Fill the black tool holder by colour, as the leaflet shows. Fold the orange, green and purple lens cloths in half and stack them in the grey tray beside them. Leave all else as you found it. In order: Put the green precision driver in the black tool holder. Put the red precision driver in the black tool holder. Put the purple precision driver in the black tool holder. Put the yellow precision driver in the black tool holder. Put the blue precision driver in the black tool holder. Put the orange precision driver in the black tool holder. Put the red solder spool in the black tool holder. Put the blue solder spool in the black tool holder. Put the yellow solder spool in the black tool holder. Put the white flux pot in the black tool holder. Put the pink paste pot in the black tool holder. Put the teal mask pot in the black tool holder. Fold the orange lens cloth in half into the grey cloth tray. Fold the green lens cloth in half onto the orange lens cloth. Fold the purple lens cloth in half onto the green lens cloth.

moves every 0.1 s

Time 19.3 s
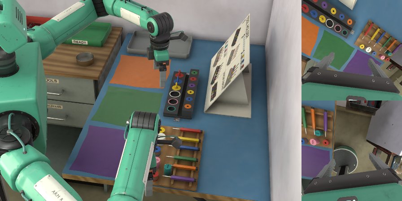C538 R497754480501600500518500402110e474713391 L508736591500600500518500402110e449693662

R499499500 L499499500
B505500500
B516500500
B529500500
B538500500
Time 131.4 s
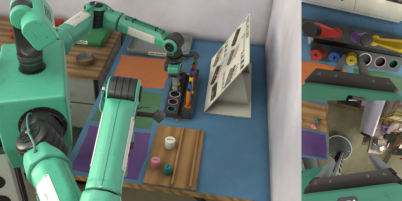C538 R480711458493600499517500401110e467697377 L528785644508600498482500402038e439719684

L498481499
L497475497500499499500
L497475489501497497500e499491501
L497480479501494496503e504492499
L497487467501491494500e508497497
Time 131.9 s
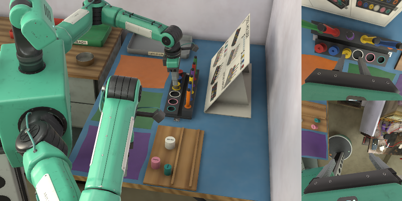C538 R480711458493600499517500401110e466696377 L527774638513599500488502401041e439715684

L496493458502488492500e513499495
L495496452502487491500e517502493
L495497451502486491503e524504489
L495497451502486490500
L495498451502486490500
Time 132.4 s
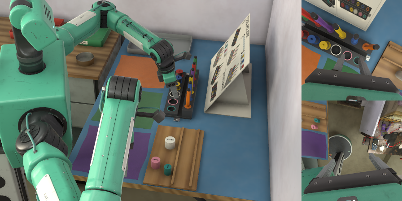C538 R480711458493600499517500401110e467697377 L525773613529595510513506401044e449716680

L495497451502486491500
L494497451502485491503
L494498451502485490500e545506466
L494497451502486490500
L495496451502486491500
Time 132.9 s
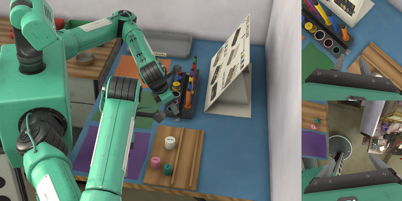C538 R480711458493600499517500401110e467697377 L523771586541588523540505408047e471720665

L494497452502486491504e545507451
L494498452502486491500e545490445
L493498453502487491500e542476443
L494502459502489492500e535472444
L494507466501491494500e527475450
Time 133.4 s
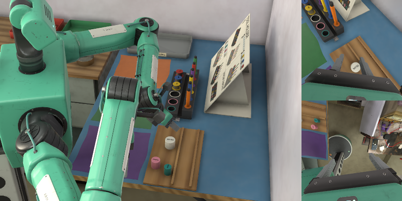C538 R480711458493600499517500401110e466696377 L520772562547580537560501420051e493714636

L495513476501494496500e518484462
L496515485500497498500e511490474
Re498497500 L497514492e506492484
L498510496e503494491
Le501497496
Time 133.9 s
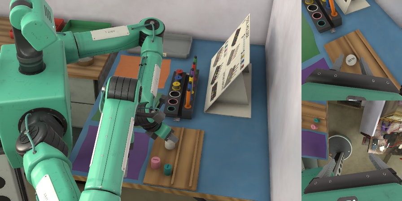C538 R480711458493600499517500401110e466696377 L519778556548579539564500423051e499707623

L499500500
hold
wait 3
L499500502
hold
hold
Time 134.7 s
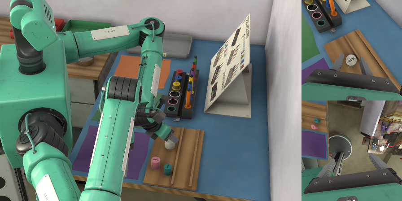C538 R480711458493600499517500401110e466696377 L519779556548579539564500423051e499707623

hold
L499502501
L499506501
L500510501
L500513501
L500511501
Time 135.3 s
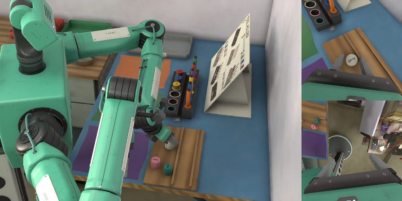C538 R480711458493600499517500401110e466696377 L519783556548579539564500423051e499710622

L499508501
hold
hold
L499499500
hold
L499499501500500500497
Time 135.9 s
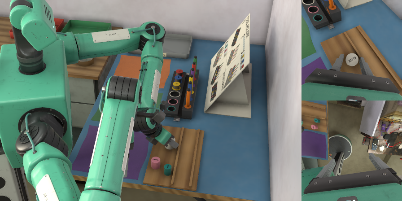C538 R480711458493600499517500401110e466696377 L519785556548579539564500423051e499712622

L499499501
L499499501500500500497
hold
L499499500500500500497
hold
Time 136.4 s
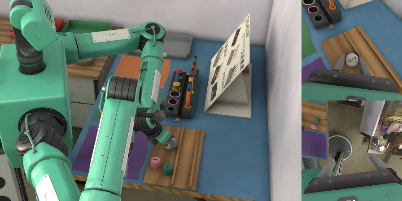C538 R480711458493600499517500401110e466696377 L519785556547579539564500423042e499711622

L499499501500500500497
hold
L499500501500500500497
hold
L499499500500500500497
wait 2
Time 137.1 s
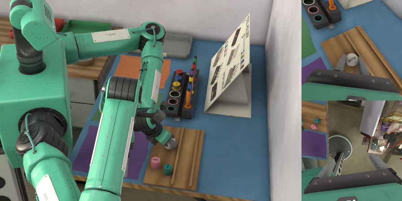C538 R480711458493600499517500401110e466696377 L519785556547579539564500423037e499712622

hold
L499494501
L499488502e500491502
L499480505e498484506
L498475510
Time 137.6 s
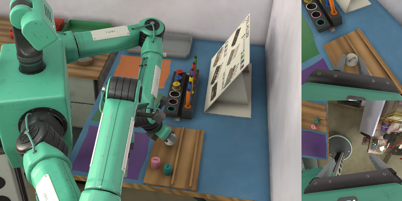C538 R480711458493600499517500401110e466696377 L519779557547579539563500423037e499708623

L498477522
L498483535
L498491546e479488543
L497495552e473490549
L497496554e469491548
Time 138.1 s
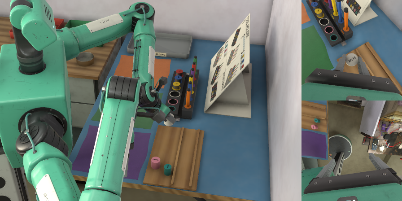C538 R480711458493600499517500401110e466696377 L518773579547579539563500423037e489701643

L497497553e465493549
L500497552500500499500e463494544
L502499551e461497542
L506498549e461499537
L508500547e463498532
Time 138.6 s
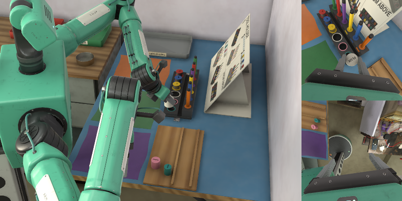C538 R480711458493600499517500401110e466696377 L520772606548579539563500423037e469698666

L510500547
L510499546
L509501544
L508502539e473502515
L506506531e481502510
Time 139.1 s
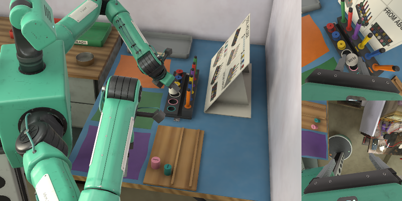C538 R480711458493600499517500401110e466696377 L525774628548579539563500423037e451699679

L505509521
L503511514
L502511509
L501509505
L500506503
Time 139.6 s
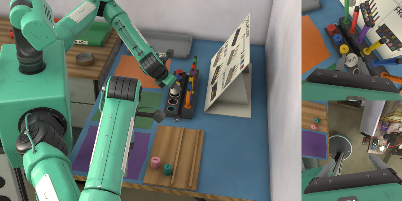C538 R480711458493600499517500401110e466696377 L527779634548579539563500423037e447702681

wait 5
L499499499
hold
hold
hold
hold
L500500500
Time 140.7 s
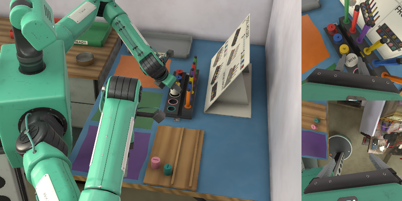C538 R480711458493600499517500401110e466696377 L527780634548579539563500423037e447702681

L500502500
L499503501
L499503501
L499503500
L499504500
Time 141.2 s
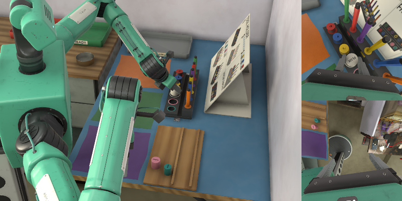C538 R480711458493600499517500401110e466696377 L527781634548579539563500423037e448703681

L499505500
L499505500
L500505500
L500504500
L499502500
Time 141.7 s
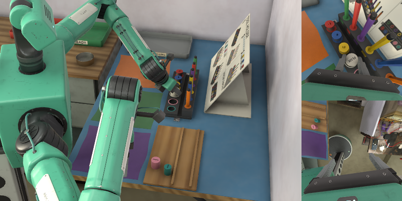C538 R480711458493600499517500401110e466696377 L527784634548579539564500423037e448704680

hold
hold
L499500500500500500508
hold
hold
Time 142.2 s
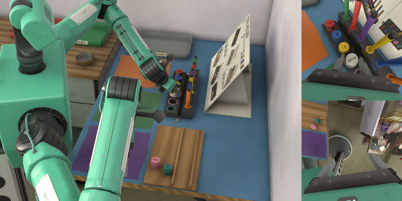C538 R480711458493600499517500401110e466696377 L527785634548579539563500423045e449705680

L499499500
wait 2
L498495499
L496490498e500494499
L494482495e498491500
L492477492e498489500
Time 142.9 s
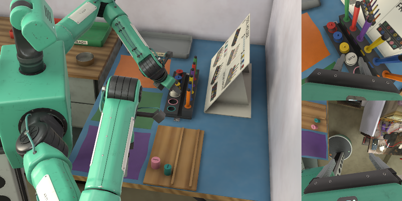C538 R480711458493600499517500401110e466696377 L525780633548579539563500423045e448702681

L491477485500502501500
L491480477500505503500
L490488466499508505500
L490494456498510506500e523492487
L490498451498512507500e529492482
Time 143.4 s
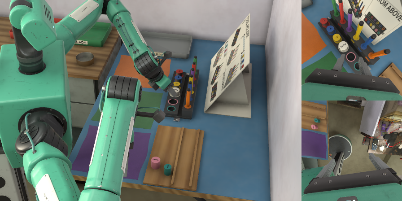C538 R480711458493600499517500401110e466696377 L521773616546583531553503415045e453698677

L491498449498513507500e531493479
L490500449498513507500e531495478
L490499449498513507500e531495476
L489499449498512508500e531496475
L489499449498512508500e531497472
